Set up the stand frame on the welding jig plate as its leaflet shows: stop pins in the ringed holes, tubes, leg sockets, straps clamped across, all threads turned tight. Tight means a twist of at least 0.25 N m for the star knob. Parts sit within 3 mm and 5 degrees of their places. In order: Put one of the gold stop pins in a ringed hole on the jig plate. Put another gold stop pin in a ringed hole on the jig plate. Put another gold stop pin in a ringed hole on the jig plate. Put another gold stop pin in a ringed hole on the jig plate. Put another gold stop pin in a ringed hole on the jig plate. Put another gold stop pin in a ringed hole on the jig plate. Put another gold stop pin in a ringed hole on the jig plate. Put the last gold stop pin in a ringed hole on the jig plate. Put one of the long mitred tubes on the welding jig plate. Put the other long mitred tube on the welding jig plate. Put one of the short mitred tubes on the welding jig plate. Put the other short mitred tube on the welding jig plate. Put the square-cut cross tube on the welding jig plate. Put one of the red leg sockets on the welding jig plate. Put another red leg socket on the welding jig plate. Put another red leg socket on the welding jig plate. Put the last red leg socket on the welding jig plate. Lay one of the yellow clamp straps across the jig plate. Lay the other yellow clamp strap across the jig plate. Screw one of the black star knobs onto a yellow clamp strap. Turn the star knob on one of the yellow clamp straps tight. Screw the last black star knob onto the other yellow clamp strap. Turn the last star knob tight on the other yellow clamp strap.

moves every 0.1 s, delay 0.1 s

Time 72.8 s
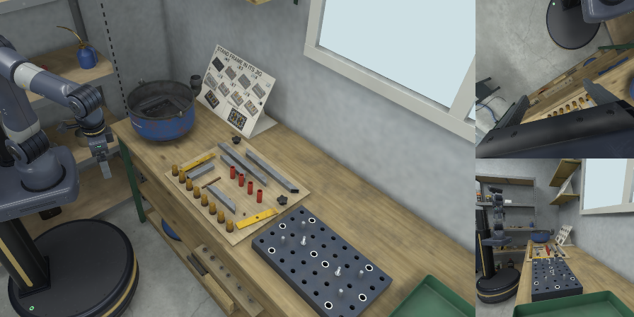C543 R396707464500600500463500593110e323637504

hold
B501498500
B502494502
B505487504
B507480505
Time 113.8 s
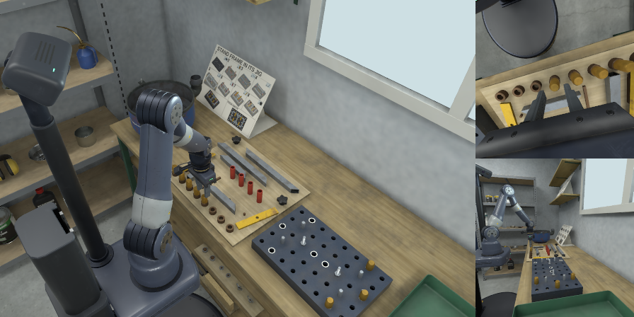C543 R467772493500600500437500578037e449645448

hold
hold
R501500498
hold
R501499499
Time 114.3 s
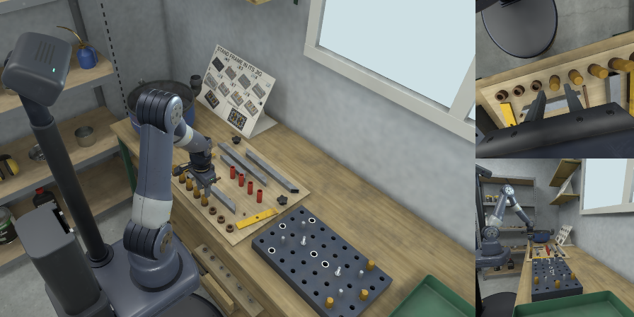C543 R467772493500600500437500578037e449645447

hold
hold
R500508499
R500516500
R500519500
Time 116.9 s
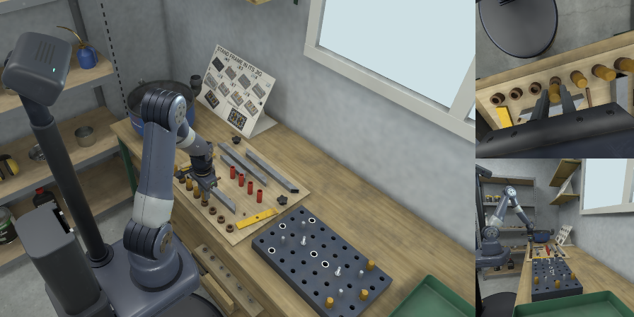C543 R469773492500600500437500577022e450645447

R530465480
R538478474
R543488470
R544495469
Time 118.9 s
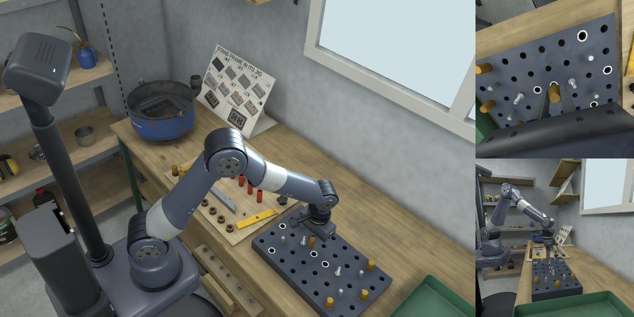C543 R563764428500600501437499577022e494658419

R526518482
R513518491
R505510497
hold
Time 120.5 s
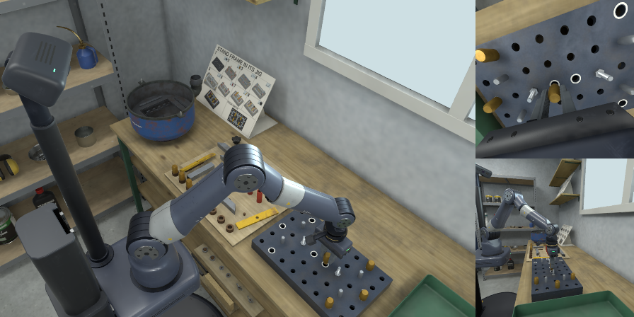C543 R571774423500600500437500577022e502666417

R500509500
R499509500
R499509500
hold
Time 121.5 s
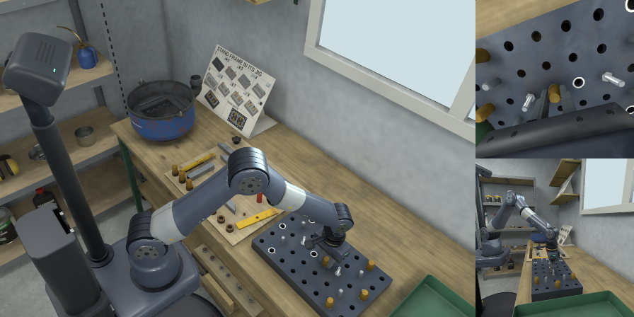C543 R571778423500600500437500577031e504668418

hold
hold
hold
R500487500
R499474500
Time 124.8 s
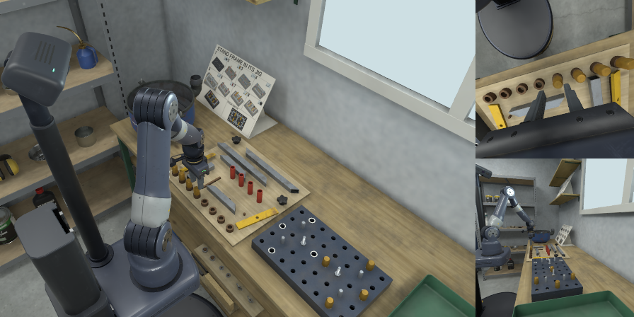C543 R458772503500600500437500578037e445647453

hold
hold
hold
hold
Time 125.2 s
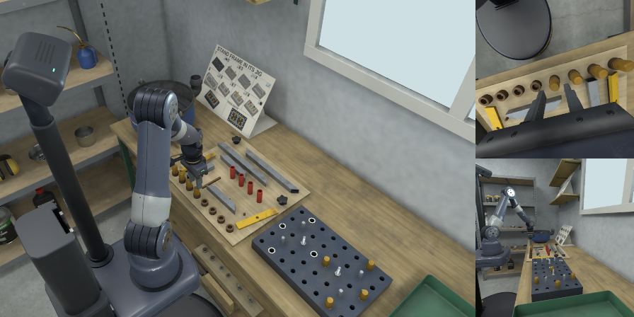C543 R458772503500600500437500578037e445647453

R501500499
R502500499
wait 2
R500499499
hold
R500504499
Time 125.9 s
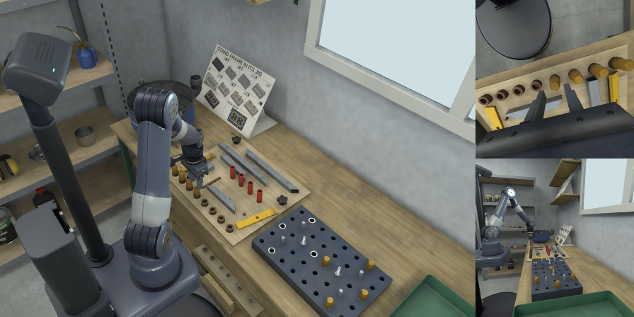C543 R459772503500600500437500578037e446647453

R500512499
R500517499
R500518499
R500516499
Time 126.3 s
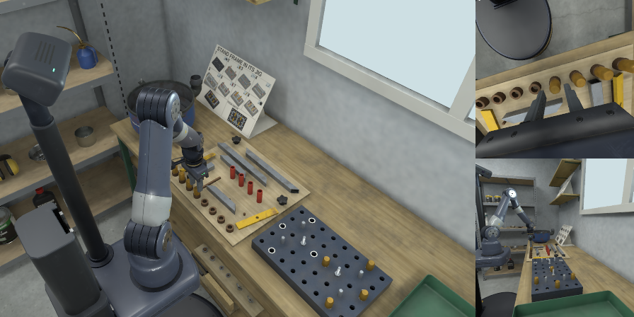C543 R459779503500600500437500578037e447650458

R500512499
R500508499
hold
hold
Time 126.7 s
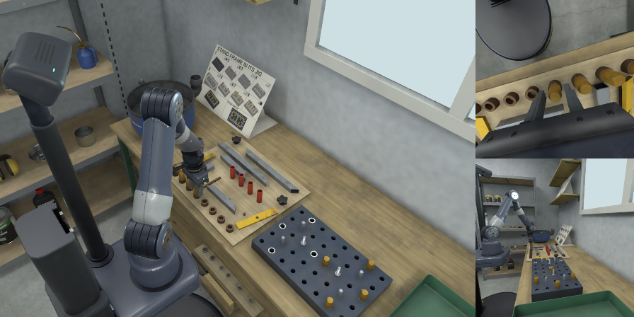C543 R459782503500600500437500578037e448652461

hold
R500499499500500500462
hold
hold
hold
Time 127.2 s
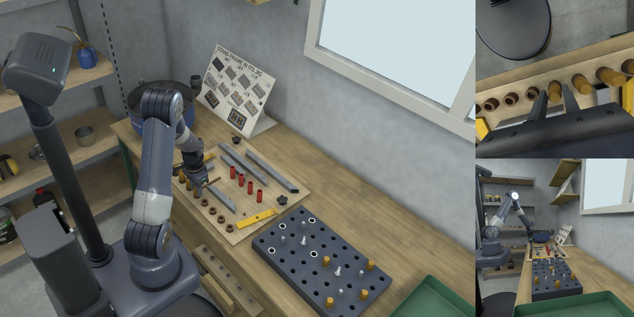C543 R459782503500600500437500578023e447652461

hold
hold
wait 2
R501488499
R502474498
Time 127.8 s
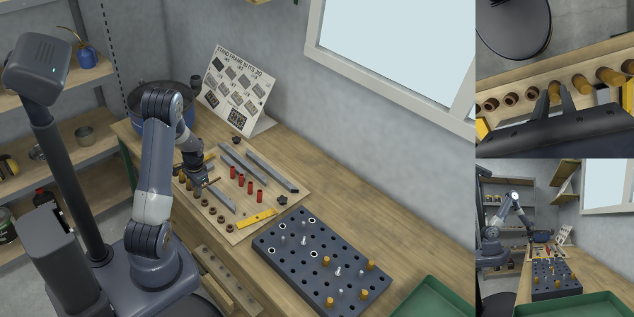C543 R459781503500600500437500578022e447651460

R508463494
R517459488
R526463481
R534471477
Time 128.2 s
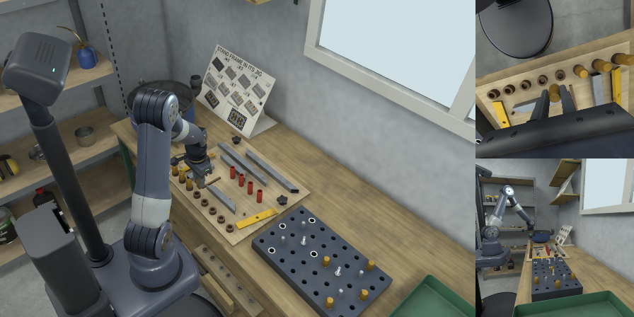C543 R467763497500600501437499577022e447643445

R539479473
R541485471
R543489470
R543493471
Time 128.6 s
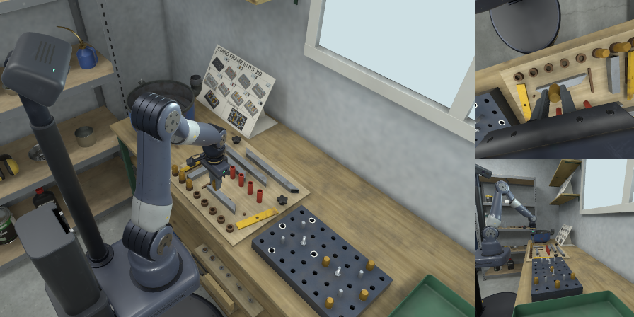C543 R485757485500600501437499578022e450640435

R544496470
R544498470
R543499470
R543500471
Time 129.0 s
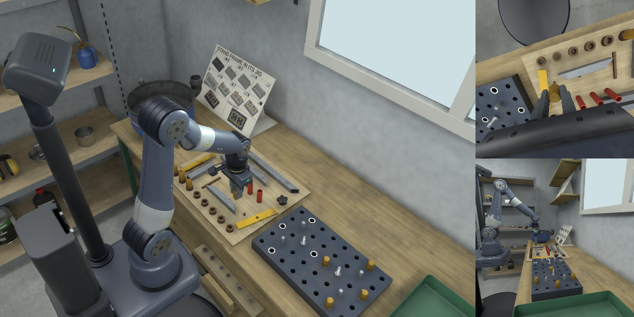C543 R502756474500600501437499577022e456641431

R544500470
R544500470
R543500471
R544500470
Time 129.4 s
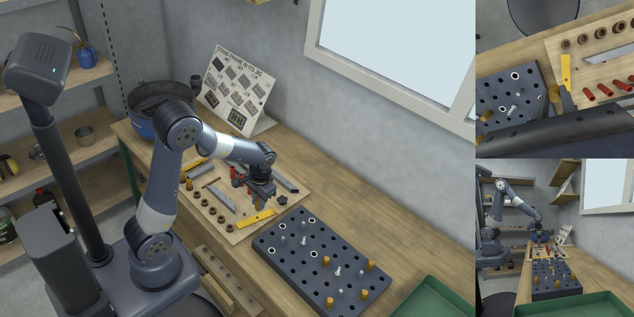C543 R521756461500600501437499577022e465643429

R544501470
R544501470
R543502471
R543504471
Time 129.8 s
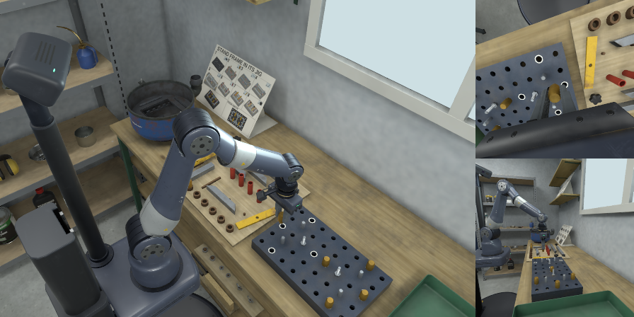C543 R540756448500600501437499577022e476647426

R542508472
R541512472
R536519475
R530525479
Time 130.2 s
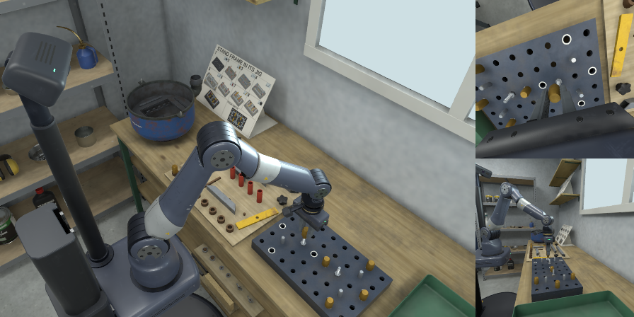C543 R559763434500600500437499577022e490655423

R519526487
R508522494
R502511499
hold
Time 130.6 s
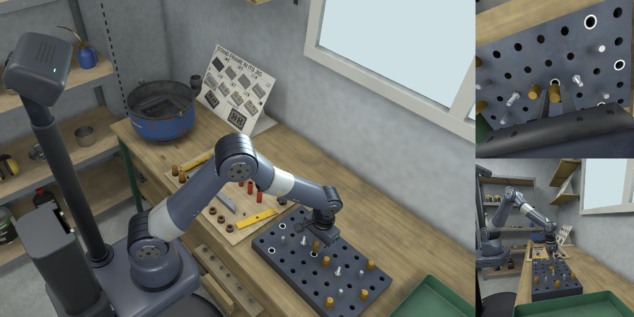C543 R563771432500600500437500577022e497661422

R499499500
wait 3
R498499500
hold
hold
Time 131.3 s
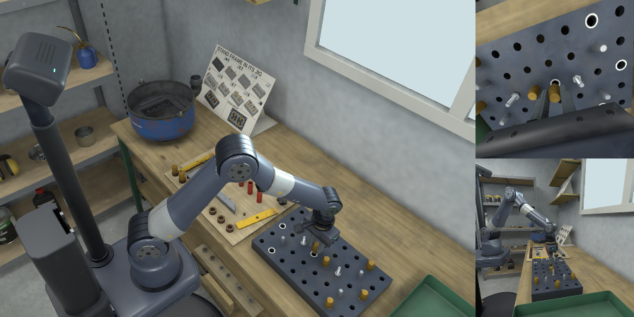C543 R563771432500600500437500577022e497661422

hold
R499504500
R499509501
R499511500
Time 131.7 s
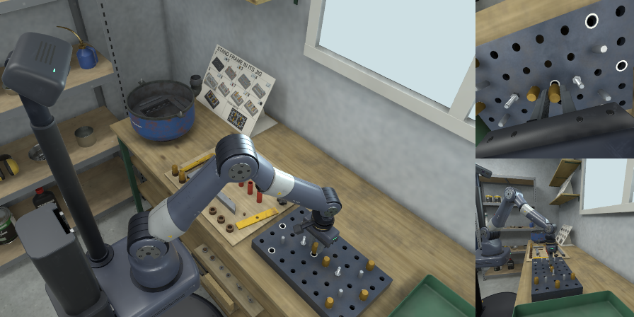C543 R563773432500600500437500577022e498662422

R500510500
R499509499
R499508500
R499505500
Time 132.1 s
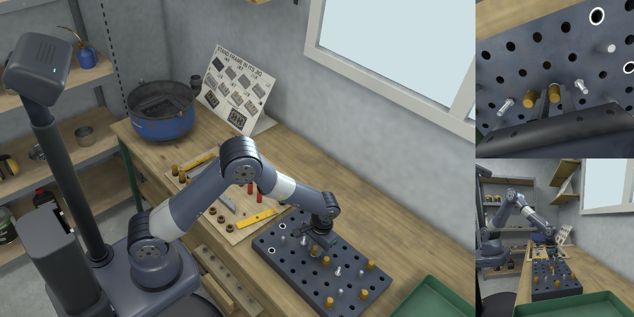C543 R563778432500600500437500577022e500664422

hold
hold
R499500500500500500511
hold
hold
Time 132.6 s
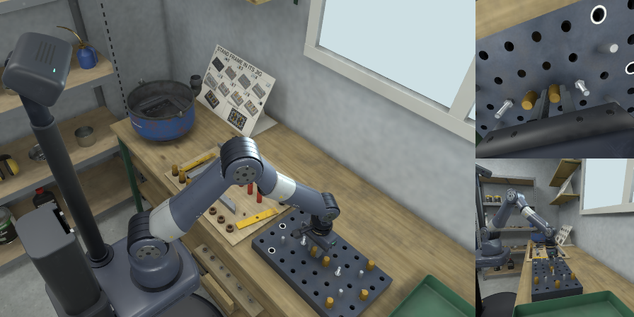C543 R563778432500600500437500578030e500664423

hold
hold
hold
R500487499
R500474499
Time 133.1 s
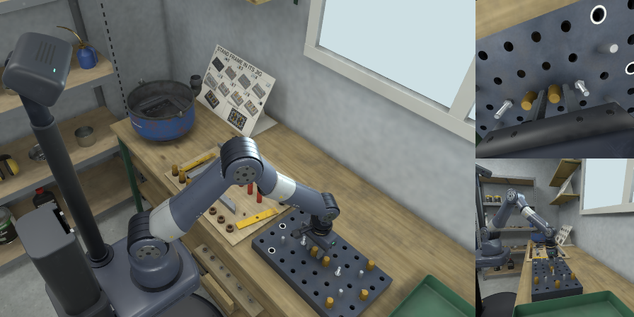C543 R563777432500600500437500578033e499663422

R499470500
R496473502500500500503
R486481509
R475488517
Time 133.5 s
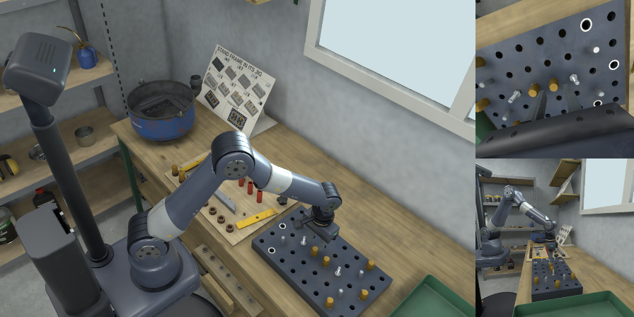C543 R560765434501600500437500577036e492657422

R465495525
R460498528
R457500530
R455500531
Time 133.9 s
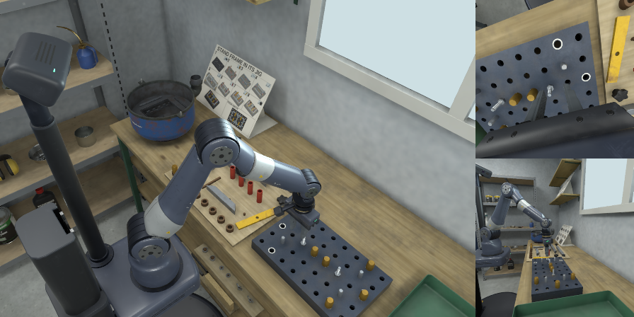C543 R543764446501600500437500577036e482651427

R457499530
R458499529
R457500529
R456500531
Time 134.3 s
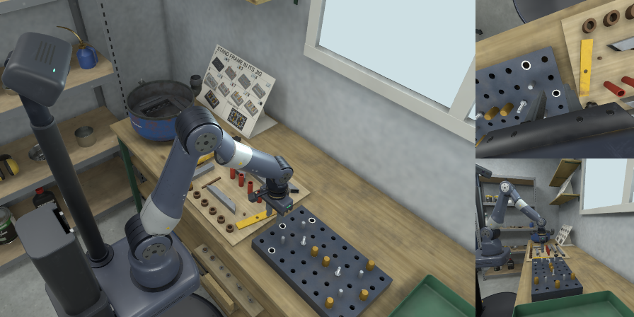C543 R524764460501600500437501578036e471646432

R457499530
R457499530
R456500530
R457500530
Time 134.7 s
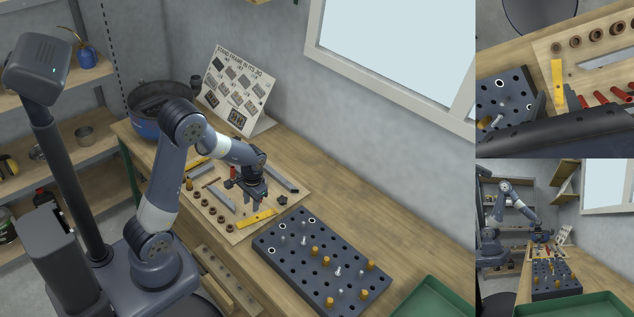C543 R506764473501600500437501578036e462644436

R456499531
R457499531
R457500531
R456500531
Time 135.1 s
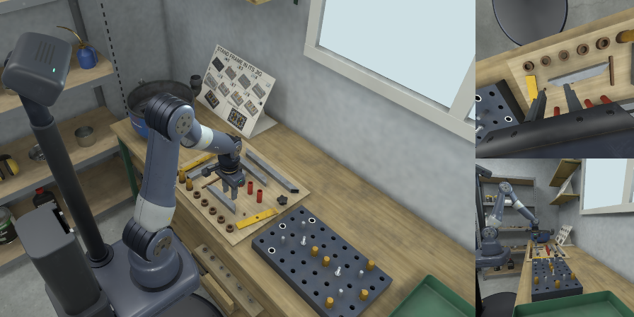C543 R484765489501600500437501578036e454643441

R457500530
R458500530
R458502530
R458504530
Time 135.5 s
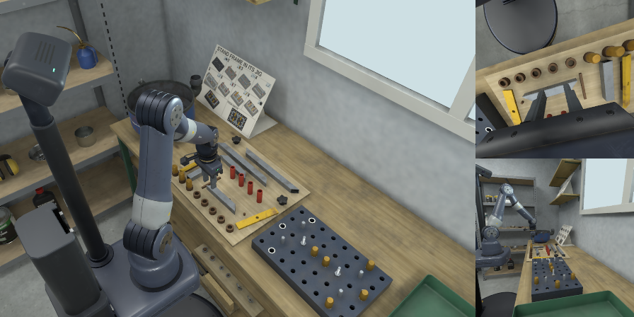C543 R467765500501600500437501578036e448644447

R459507530
R462510527
R473514520
R484515512
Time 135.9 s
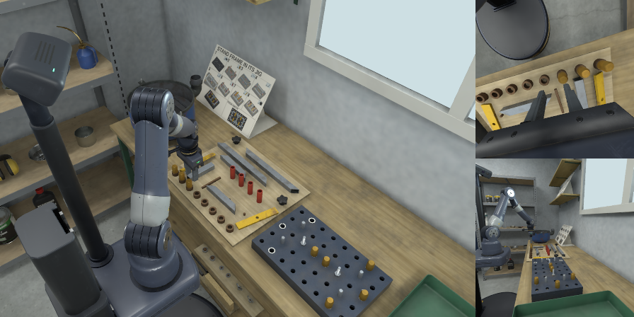C543 R452769512501600500437501578036e442648456

R493509505
hold
hold
hold
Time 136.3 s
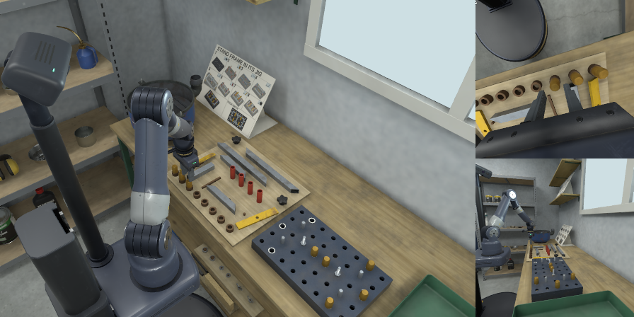C543 R450772513500600500437500578036e442649459

hold
R501500499
R502500499
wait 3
R500507499
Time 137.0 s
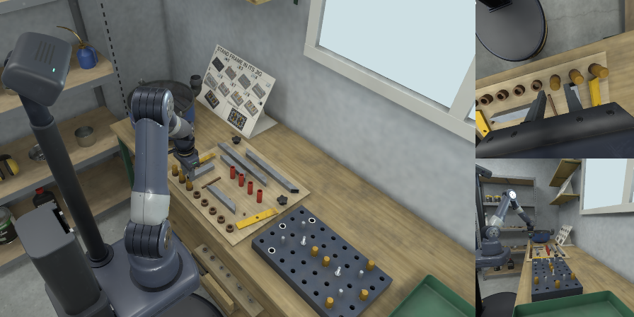C543 R450772513500600500437500578036e442649459

R501515499
R501519499
R501518499
R500515499
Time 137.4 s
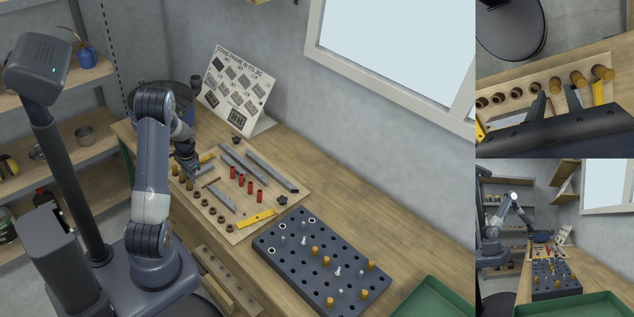C543 R451778513500600500437500578036e443653464

R500510499
R500505498
hold
hold
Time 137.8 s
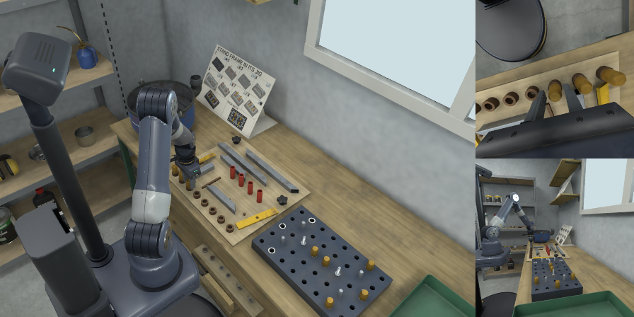C543 R451783513500600500437500578036e443654466

hold
R500499499500500500463
hold
hold
hold
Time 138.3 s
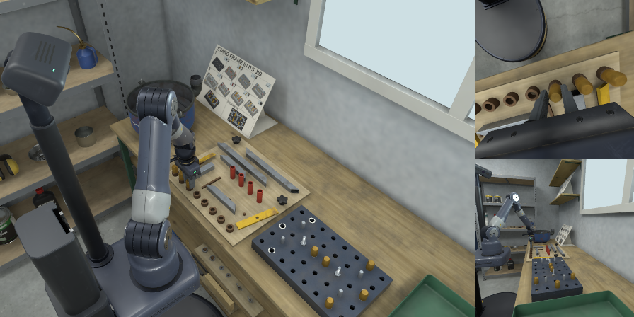C543 R450782513500600500437500578023e443654466

R501500499
hold
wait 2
R501487499
R502475499
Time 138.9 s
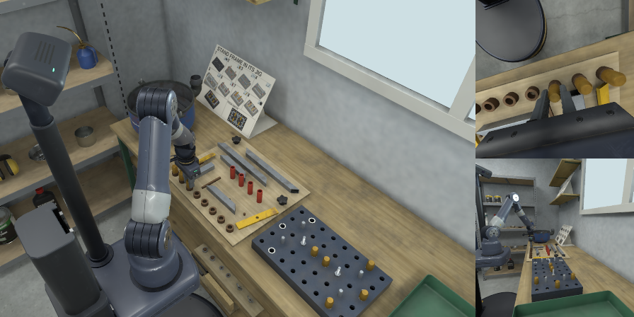C543 R450781513500600500437500578022e443653464

R509471496
R517474493
R530481487
R542489483
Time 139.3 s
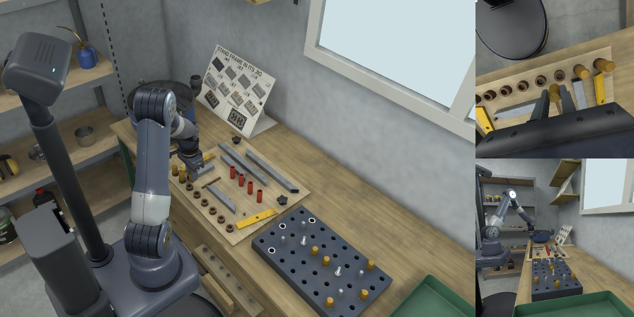C543 R458770510500600500437500577022e445648456

R549495480
R550498480500500500500
R550499480
R549500481
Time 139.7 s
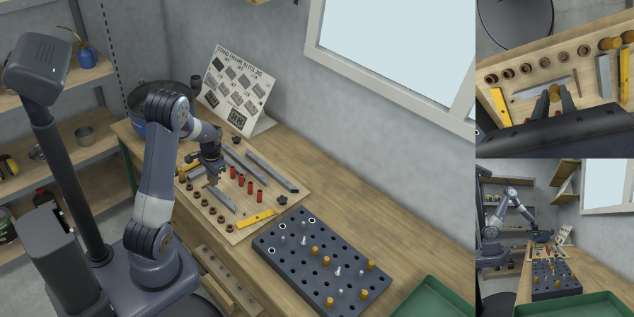C543 R479769502499600500437499578022e454647451

R550500480
R550499480
R550499480
R549500480
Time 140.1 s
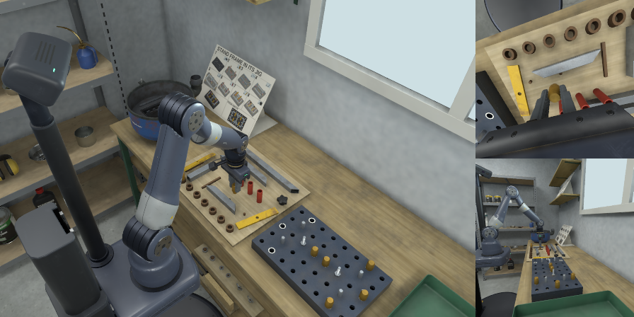C543 R501769493499600500437499578022e465649448

R549500481
R550499481
R549499480
R549499480
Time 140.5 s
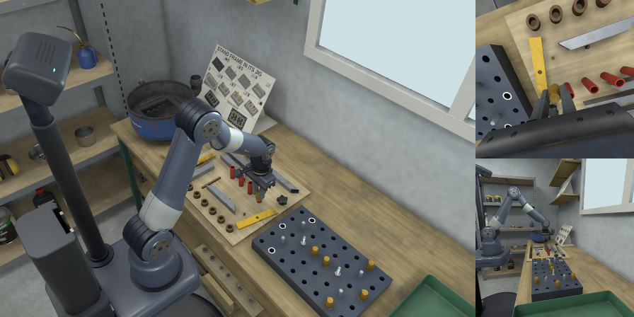C543 R523769484499600500437499577022e475653445

R549500480
R549500481
R549499481
R548499481
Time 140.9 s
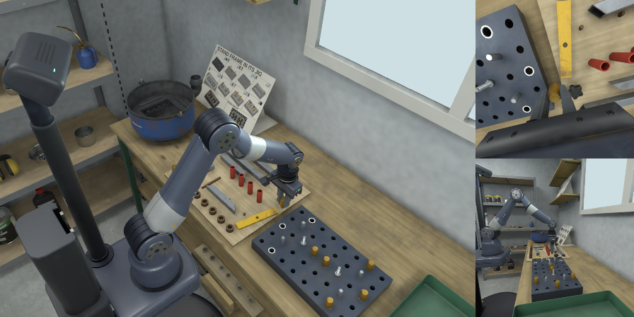C543 R545769476499600500437499577022e487659442

R548500480
R543502482
R533504486
R521506491
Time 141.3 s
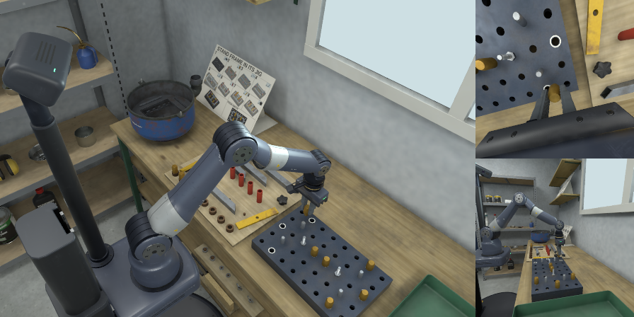C543 R563770468499600500437499577022e498667440

R511504495
hold
hold
hold
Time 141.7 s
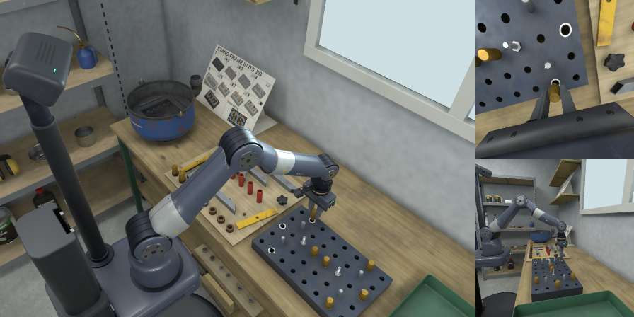C543 R566771467500600500437500577022e499669439

hold
hold
R498499500
R497499500
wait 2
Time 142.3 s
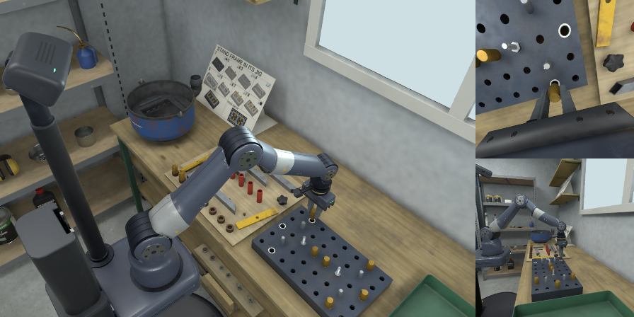C543 R566771467500600500437500577022e499669439

hold
R500504500
R500510500501500499500
R500511500
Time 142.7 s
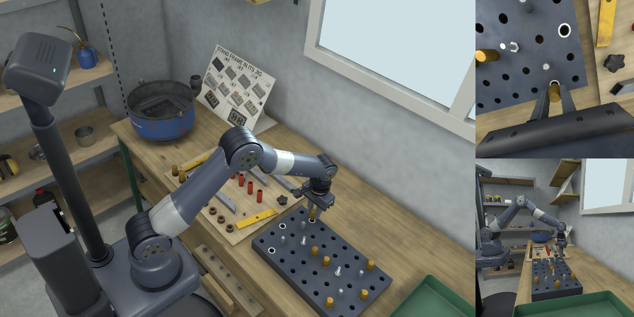C543 R566774468500600501437500577022e500670440

R499509499
R499508500
R499508500
R499505500
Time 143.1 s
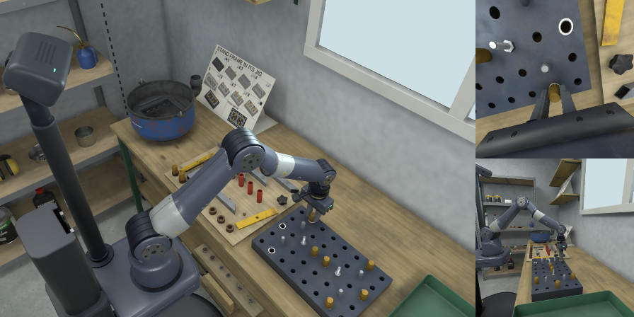C543 R566778468501600501437500577022e501672440

hold
hold
R499501500500500500515
hold
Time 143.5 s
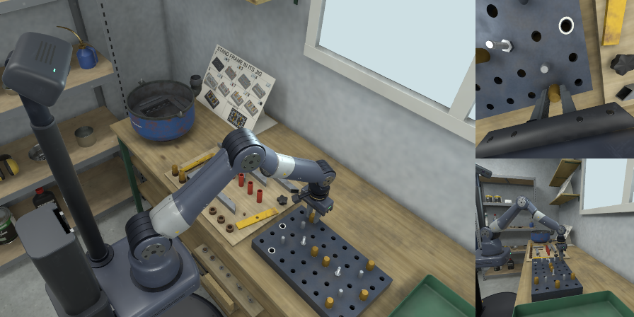C543 R566778468501600501437500577029e501672440

hold
hold
hold
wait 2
R499486499
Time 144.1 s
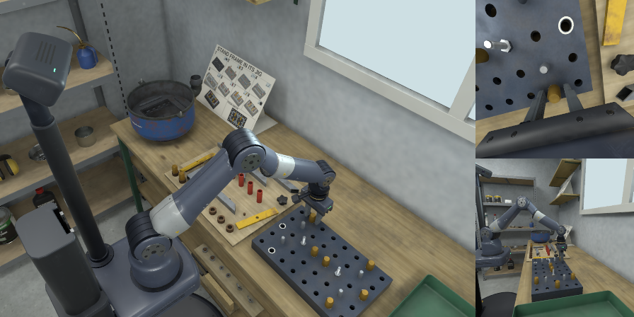C543 R566779468501600501437500577037e502672440

R499474499
R497472500
R492478503
R479487509
